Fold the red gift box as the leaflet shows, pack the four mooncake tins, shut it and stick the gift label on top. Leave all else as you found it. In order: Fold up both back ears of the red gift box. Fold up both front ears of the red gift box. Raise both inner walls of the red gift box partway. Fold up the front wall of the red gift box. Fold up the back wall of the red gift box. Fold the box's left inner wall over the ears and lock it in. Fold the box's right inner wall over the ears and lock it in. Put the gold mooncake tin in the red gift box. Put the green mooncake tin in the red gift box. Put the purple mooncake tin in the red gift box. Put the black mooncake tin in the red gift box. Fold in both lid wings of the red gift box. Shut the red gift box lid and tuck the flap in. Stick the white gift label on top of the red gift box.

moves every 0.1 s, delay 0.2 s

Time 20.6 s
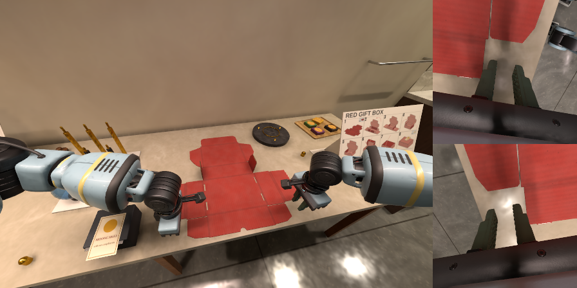C542 R575633311505600501478500598024e628548267 L465632295496600500509500400024e394553293 E500542

R499525500 L504524501
R499522501 L504521502
R499514500 L502514501
R500505500
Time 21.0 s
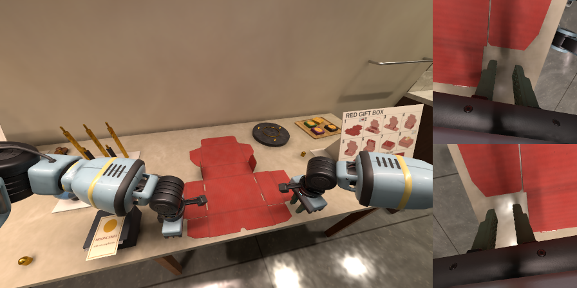C542 R575640312505600501478500598024e627551268 L466639296495600500509500400024e396557293 E500542

hold
hold
L500503500
L500505500
hold
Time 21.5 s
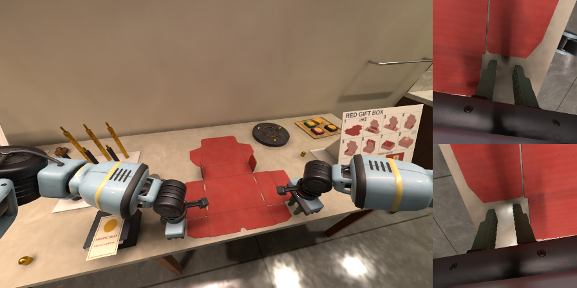C542 R575643312505600501478500598024e626553269 L466642296496600500509501400024e397559294 E500542

hold
R495502499 L505504501
R491502498 L509503502
R487502497 L514503503
R486502497 L516502503500501499500
R490500498504500502500 L513500502504501500500
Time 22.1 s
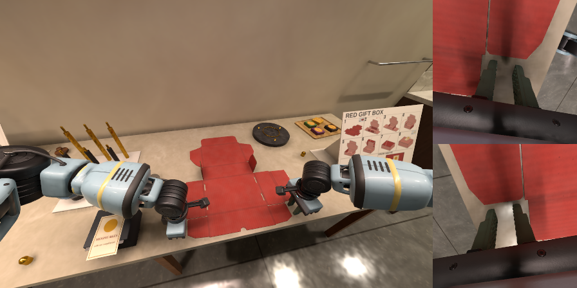C542 R574643312506600501478500598024e626553270 L467642297494600500509501400024e399560294 E500542

R491498499509499504500e505498494 L511498502509502499500
R490496498512498505500 L512496501512503498500
R490495498512499505500 L512495501513501498500e510497505
R489495497508504506500 L512494501509495497500
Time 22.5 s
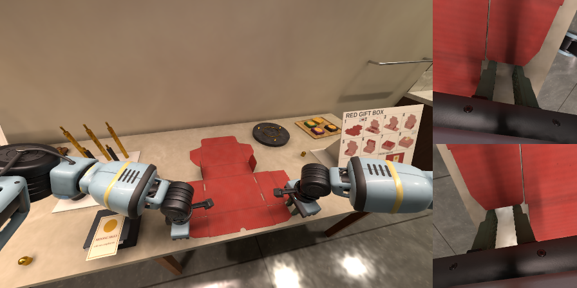C542 R573642311507600507479494598024e626553269 L469641297491599506509506401024e402560296 E500542

R488496497503509506500 L512494501505491495500
R488497497500507505500 L511497501502494495500
R488499497500502505500
hold
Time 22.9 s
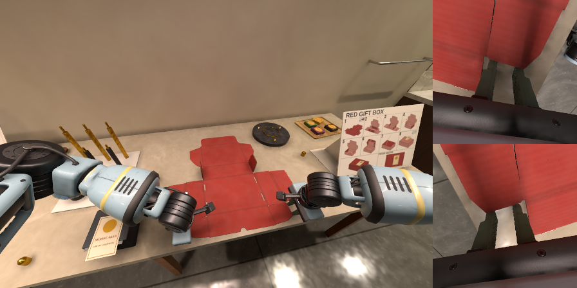C542 R573640311506598519487481597024e629553265 L469639296488598517517519403024e404559297 E500542

L511499502501500495500
R487500497499499505500 L511498502501499494500
R485496497496499510500 L514494502500499489500
R482490496493500514500 L517488503499500484500
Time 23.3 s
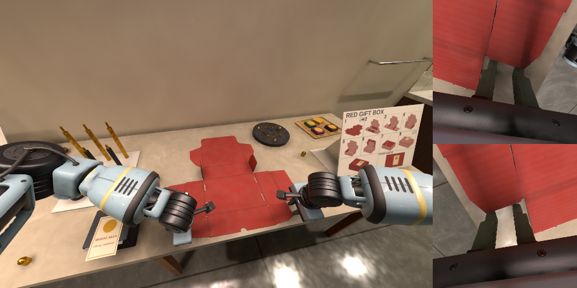C542 R573640311506598520489481598023e629553265 L470639296488598517518519403024e404559297 E500542

R478483496490499515500 L521481503496501482500
R473480495488497514500 L526477505493502482500
R465485493488496511500 L535482506492504486500
R461493493490495505500e481497526 L540491508492504492500
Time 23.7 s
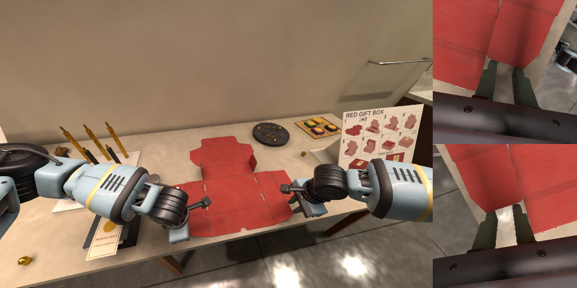C542 R572637311497599514490486599023e631551263 L471636296499599515520515403024e398558294 E500542

R461494494494497503500e481496525 L540495508495503495500
R461499494497499504500 L538499507499501495500
R464509493499500506500 L536509505501500494500e525510508
R468516494500500505500 L532517505501499495500
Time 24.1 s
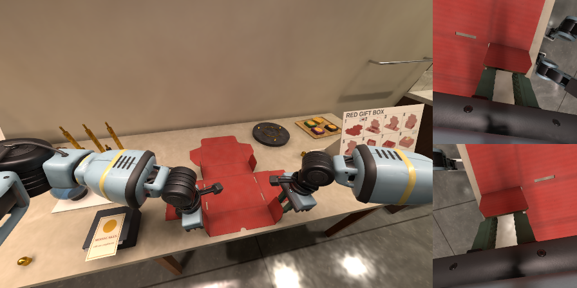C542 R555630308485599498484500599024e625549271 L486629299515599502515500401024e403557296 E500542

R477522495500500499500 L523522504500500501500
R486523498501500494500 L514522502500500506500
R494515499501500495500 L506515501500500505500
L502506500
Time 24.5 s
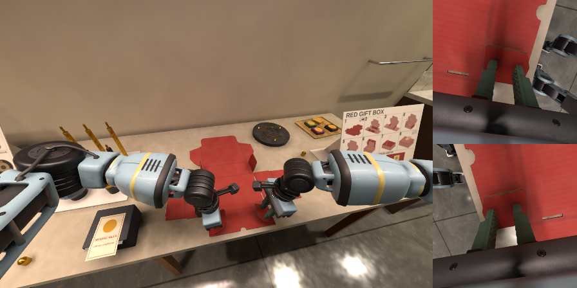C542 R542636306482598497484500599024e617554279 L500635301519598503515500401024e415562299 E500542

hold
hold
R504481506 L495480504
R508461511500500501500e509477494 L489460508500500499500
